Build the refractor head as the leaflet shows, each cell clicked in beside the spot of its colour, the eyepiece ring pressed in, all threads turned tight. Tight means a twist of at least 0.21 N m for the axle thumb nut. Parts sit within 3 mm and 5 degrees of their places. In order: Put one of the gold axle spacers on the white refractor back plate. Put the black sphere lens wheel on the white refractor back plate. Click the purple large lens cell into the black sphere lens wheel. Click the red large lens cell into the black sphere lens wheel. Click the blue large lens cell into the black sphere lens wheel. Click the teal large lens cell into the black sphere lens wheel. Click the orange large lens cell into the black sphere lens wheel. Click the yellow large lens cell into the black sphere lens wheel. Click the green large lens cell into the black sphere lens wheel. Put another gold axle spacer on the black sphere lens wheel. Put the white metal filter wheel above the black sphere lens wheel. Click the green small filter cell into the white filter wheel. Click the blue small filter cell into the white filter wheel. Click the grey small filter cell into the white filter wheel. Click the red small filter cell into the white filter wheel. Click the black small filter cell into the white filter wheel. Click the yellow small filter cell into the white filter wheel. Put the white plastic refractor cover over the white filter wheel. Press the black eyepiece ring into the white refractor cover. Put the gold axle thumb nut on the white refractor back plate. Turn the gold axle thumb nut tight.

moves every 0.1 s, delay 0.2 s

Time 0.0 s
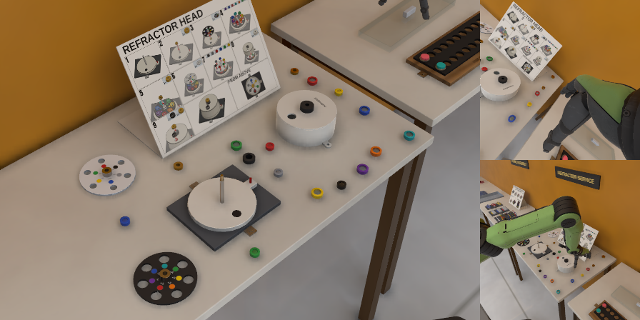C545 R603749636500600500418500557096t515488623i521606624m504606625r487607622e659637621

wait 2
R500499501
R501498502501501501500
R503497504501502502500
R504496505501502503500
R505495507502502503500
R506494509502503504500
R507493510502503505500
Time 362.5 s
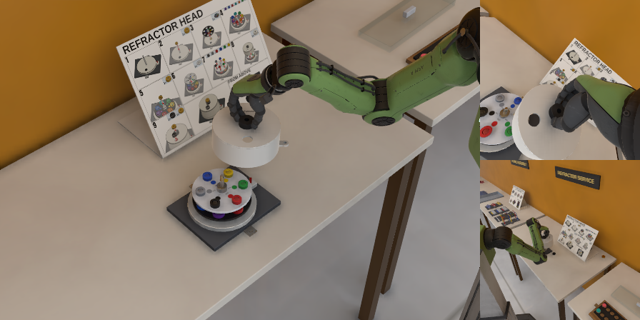C545 R507771559500600500427500568027t516527624i524569625m507569625r490543556e581764563

B500500443
B500500454
B500500465
R500499499 B500500478
Rt501526491i499487496m499484493 B500500491
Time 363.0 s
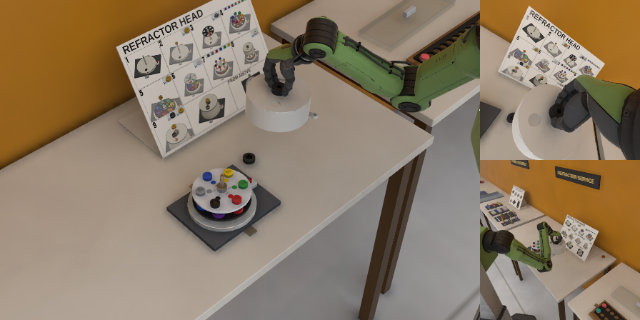C545 R526771587500600500443499582027t516527624i524569625m507569625r490543556e600764575

R499499498
hold
hold
hold
hold
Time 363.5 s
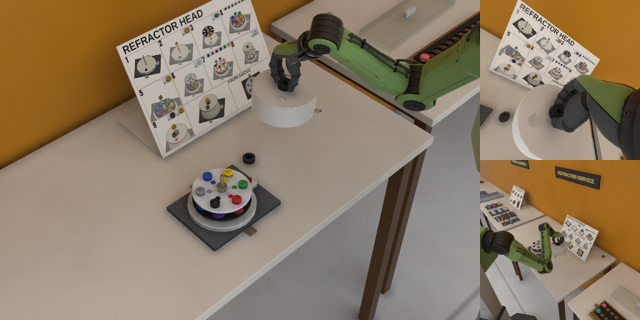C545 R528771589500600500446500584027t515527624i525568625m506568625r490543556e603764576

R498493496500498500500
R494487491500495500500
R490488484500491500500
R486493479500487500500
R483496475500484500500
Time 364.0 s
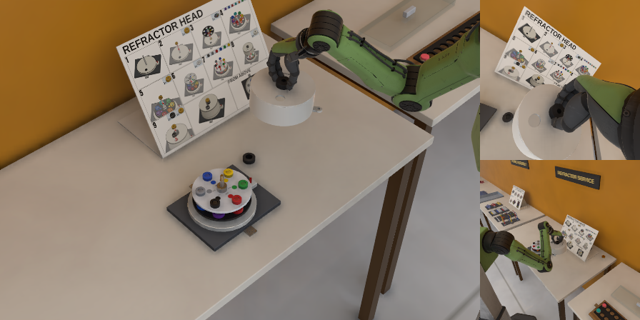C545 R526768587500600500441500581027t515527624i525568625m506568625r490543556e601764575

R482498473500483500500
R481498471500483500500
R481499469500483500500
R479499468500482500500
R479500468500482500500
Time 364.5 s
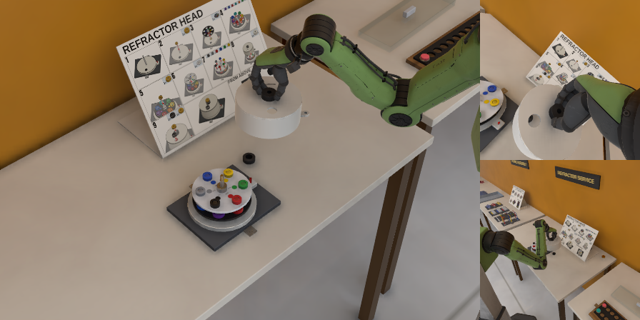C545 R517767573500600500419500559027t515527624i525568625m506568625r490543556e594766565

R478499466500483501500
R477499465499483500500
R476499464500483500500
R475499462500483501500
R474500460500483500500
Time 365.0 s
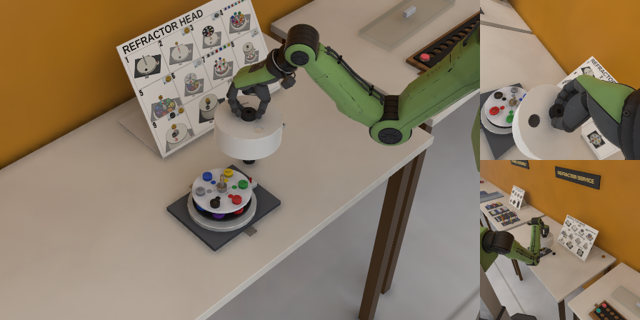C545 R505767555500600500405500530027t515527624i525568625m506568625r490543556e585766550

R474501460500483500500
R478504466500487501500
R485507475500491501500t503526492
R493508487500495500500
R498506495
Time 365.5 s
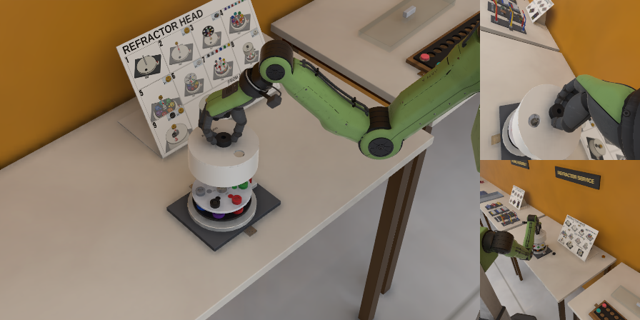C545 R492768537500600500400500503027t515526624i525568625m506568625r490543556e576762535

R500504499
Rt502527491m500486495
hold
hold
hold
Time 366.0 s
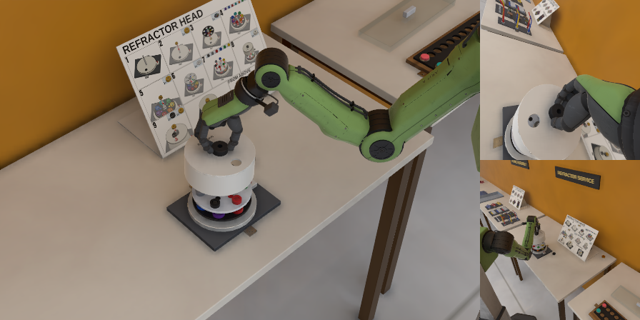C545 R490771534500600500400500498027t515526625i525568625m506568625r490543556e576762533

R501504500
R501511500500500499500
R501520500500500498500
R501527500500501498500
R501529499500501498500
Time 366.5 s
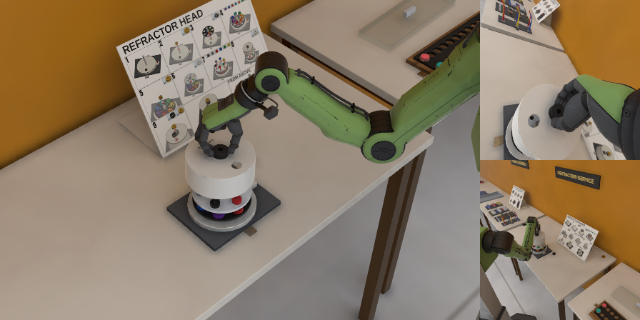C545 R491775534501600500400501498027t515526625i525568625m507568625r490543556e577763533

R501525499500500498500
R501517500
R500508500
R500503500
hold
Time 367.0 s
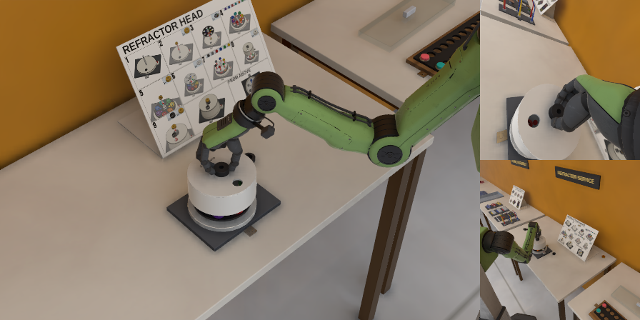C545 R491787534505600500400505499027t515526625i525568625m507568625r490543556e580766532

hold
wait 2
R500501500
R500503500
R501504500
R501504500500501500500
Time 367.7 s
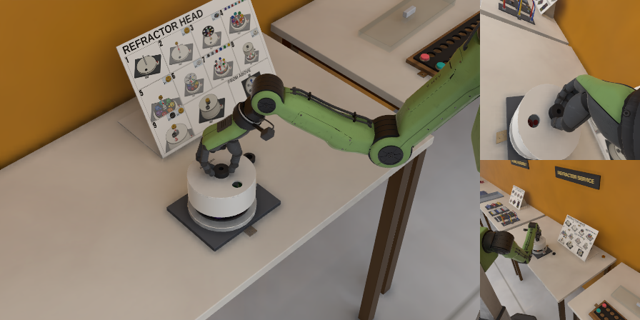C545 R491789534504600500400504499027t515526625i525568625m507568625r490543556e581766532

R500504500
R500504500
R501503500
R501502500
R500501500500500500500t503527491i497488497m499486494
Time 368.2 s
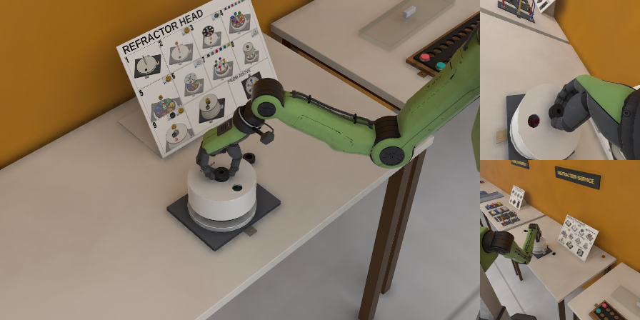C545 R491792534505600499400505499027t515526625i525568625m507568625r490543556e582766533

R500502500
R500502500
R500503499
R500505499
R500505500
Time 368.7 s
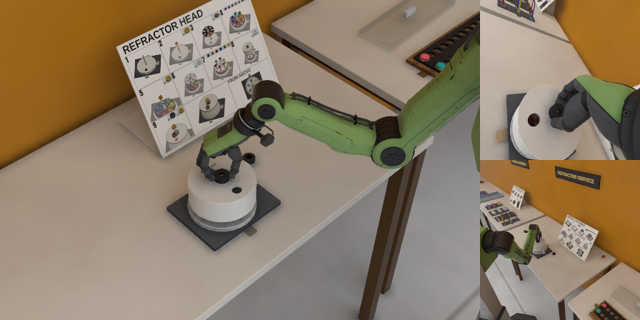C545 R491793534505600500400505499027t516526625i523568625m506568625r490543556e582767533

R501506501
R501508501
R500500501
R500499501
hold
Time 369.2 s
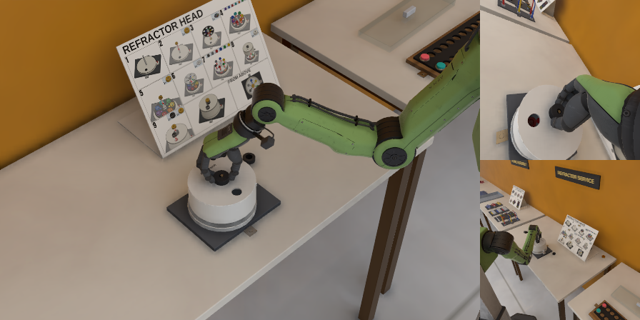C545 R491794534504600500400504499027t516526625i524569625m506568624r490543556e582767532

hold
hold
hold
R501497501t501527491m500487495
R501494501
R500493501
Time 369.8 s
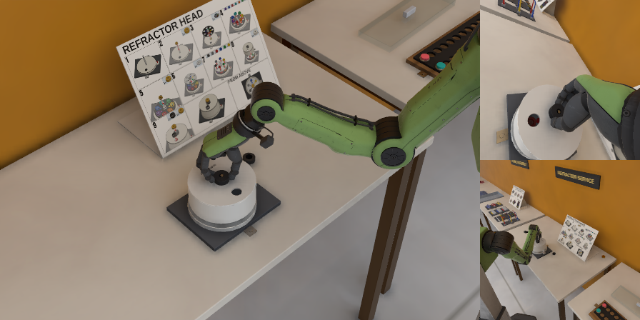C545 R491794534505600500400505499027t516526625i524569625m506568624r490543556e582767532

R500494500
hold
hold
hold
R500499500
